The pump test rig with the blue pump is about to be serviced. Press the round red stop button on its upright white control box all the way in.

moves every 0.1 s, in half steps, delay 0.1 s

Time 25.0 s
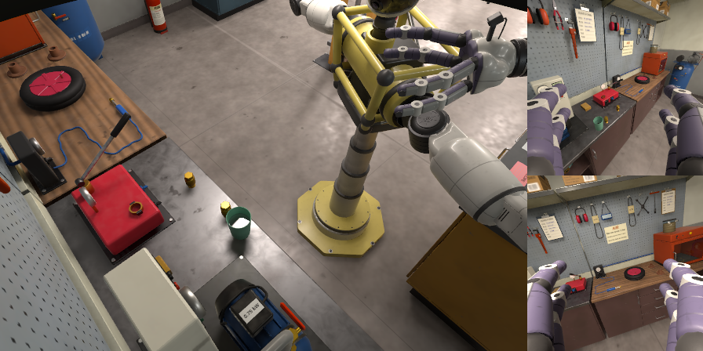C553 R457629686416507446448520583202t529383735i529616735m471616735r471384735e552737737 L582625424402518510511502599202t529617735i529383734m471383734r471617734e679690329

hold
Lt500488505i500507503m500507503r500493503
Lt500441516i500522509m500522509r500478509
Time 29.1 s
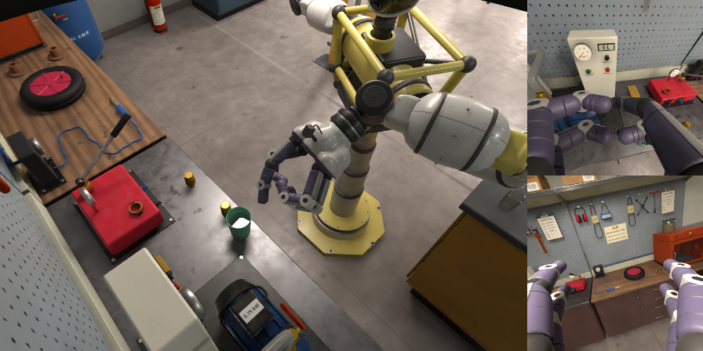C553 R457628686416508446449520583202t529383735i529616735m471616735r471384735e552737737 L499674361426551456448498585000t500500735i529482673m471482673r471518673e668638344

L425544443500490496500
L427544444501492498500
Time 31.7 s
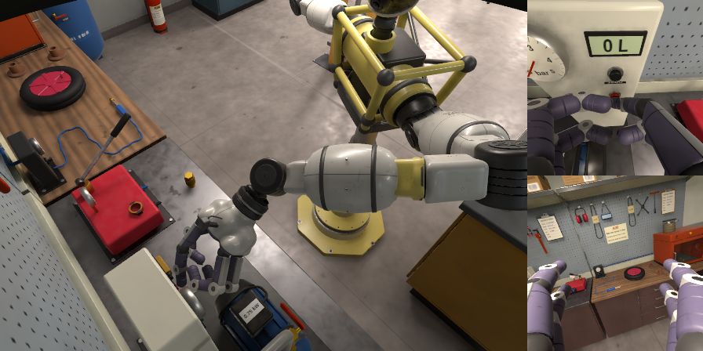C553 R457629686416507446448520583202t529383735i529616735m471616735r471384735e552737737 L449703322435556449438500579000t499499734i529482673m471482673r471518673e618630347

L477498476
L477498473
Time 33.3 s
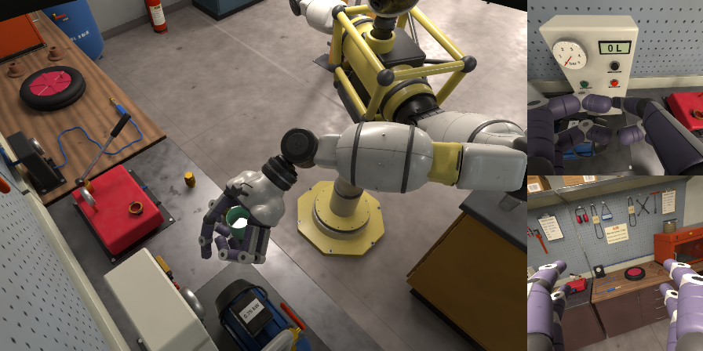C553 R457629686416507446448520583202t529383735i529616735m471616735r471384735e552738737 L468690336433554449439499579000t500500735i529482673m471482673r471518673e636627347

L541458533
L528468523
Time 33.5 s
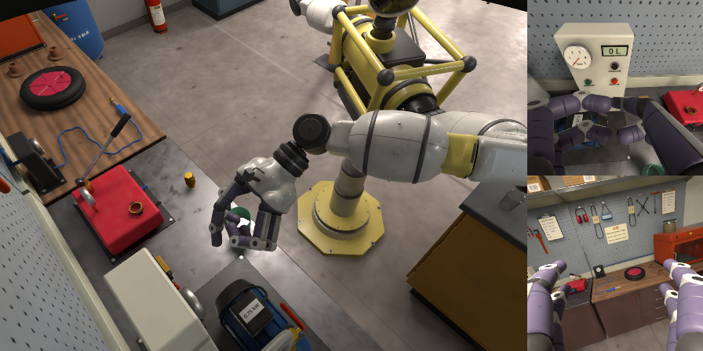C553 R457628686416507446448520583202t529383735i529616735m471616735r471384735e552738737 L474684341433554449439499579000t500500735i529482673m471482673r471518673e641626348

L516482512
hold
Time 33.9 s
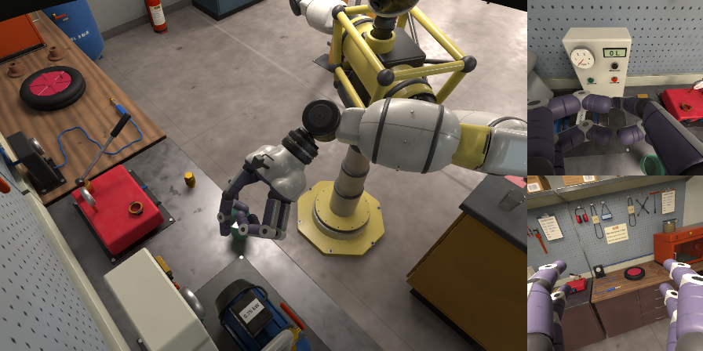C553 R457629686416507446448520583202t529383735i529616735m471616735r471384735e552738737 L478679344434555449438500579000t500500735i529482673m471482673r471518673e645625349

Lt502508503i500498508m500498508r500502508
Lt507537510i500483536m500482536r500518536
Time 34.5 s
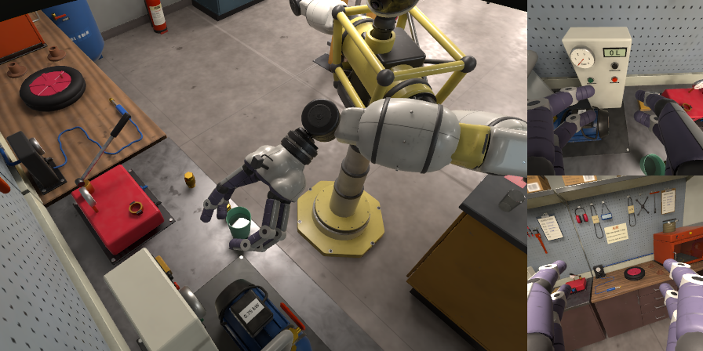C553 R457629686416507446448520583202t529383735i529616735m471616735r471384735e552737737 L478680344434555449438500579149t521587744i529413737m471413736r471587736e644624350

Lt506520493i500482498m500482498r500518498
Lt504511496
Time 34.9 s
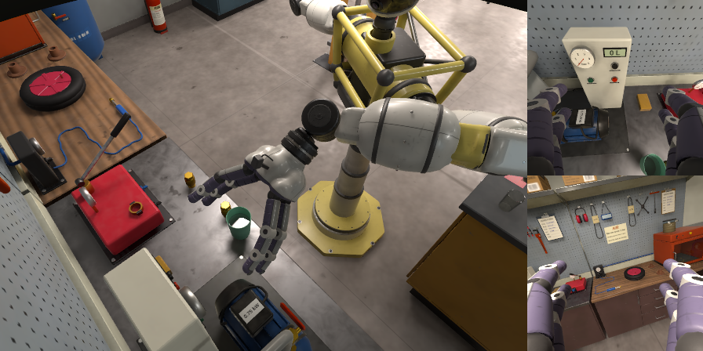C553 R457629686416507446448520583202t529383735i529616735m471616735r471384735e552737737 L478680344434555449438500579202t529616735i529384735m471384735r471616735e644624350

hold
Lt500498500
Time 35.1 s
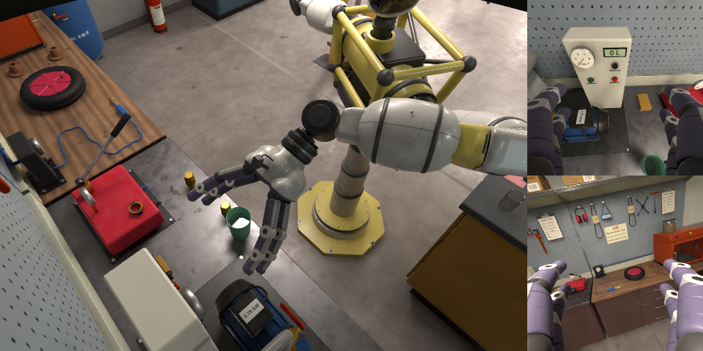C553 R457629686416507446448520583202t529383735i529616735m471616735r471384735e552737737 L478680344434555449438500579202t530619735i529383735m471383735r471617735e644624350

hold
hold
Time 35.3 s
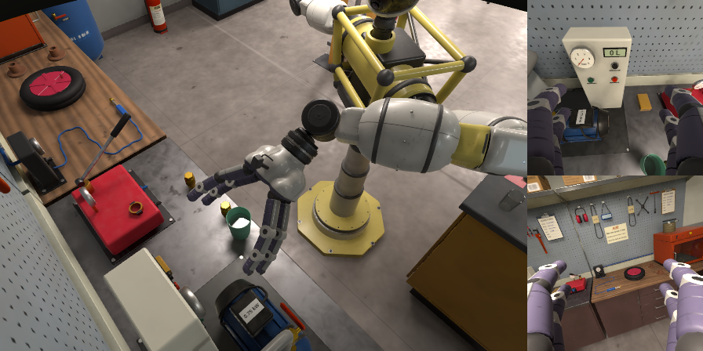C553 R457629686416507446448520583202t529383735i529616735m471616735r471384735e552737737 L478680344434555449438500579202t530618735i529383735m471383735r471617735e644624350

hold
hold
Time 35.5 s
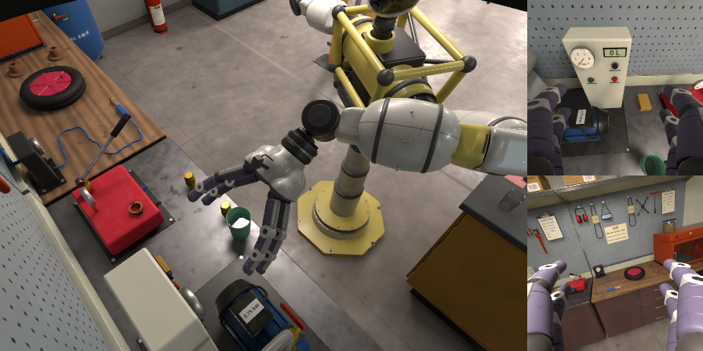C553 R457629686416507446448520583202t529383735i529616735m471616735r471384735e552737737 L478680344434555449438500579202t530617735i529383735m471383735r471617735e644624350

hold
hold
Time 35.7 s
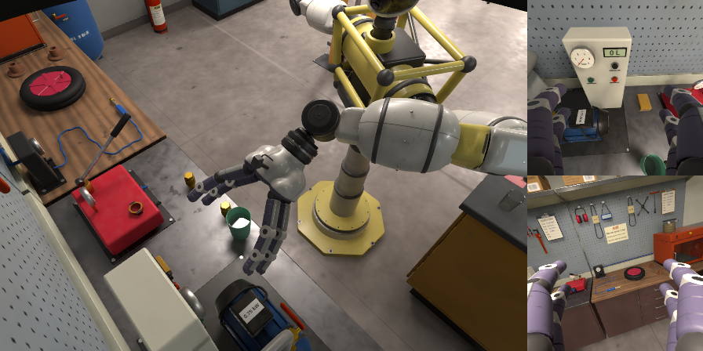C553 R457629686416507446448520583202t529383735i529616735m471616735r471384735e552737737 L478680344434555449438500579202t530617735i529383735m471383735r471617735e644624350

hold
hold
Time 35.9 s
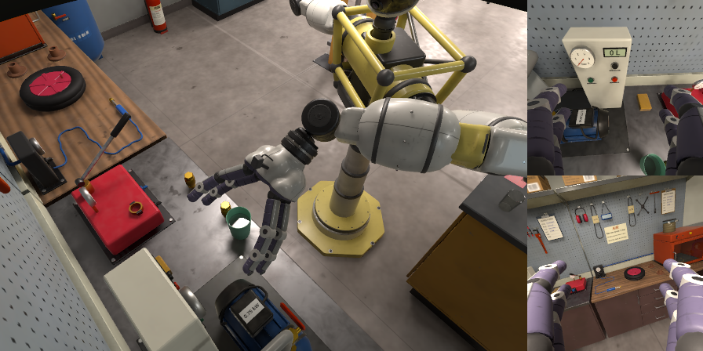C553 R457629686416507446448520583202t529383735i529616735m471616735r471384735e552737737 L478680344434555449438500579202t530617735i529383735m471383735r471617735e644624350

done
